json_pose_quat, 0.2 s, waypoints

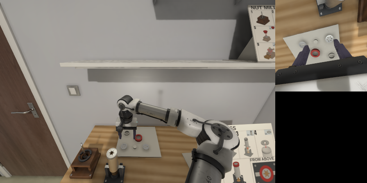R 655 98 159, -1 0 -100, -5 100 0, 71. Base. Camera 262 7 607, 92 7 -38, 8 -100 0
{"arm": {"position": [0.655, 0.098, 0.159], "rotation": [0.003, 0.026, -1.000, 0.000], "gripper": 0.071}, "base": [0.000, 0.000, 0.000]}

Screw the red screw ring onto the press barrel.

{"arm": {"position": [0.699, 0.077, 0.133], "rotation": [-0.001, 0.030, -1.000, 0.004]}}
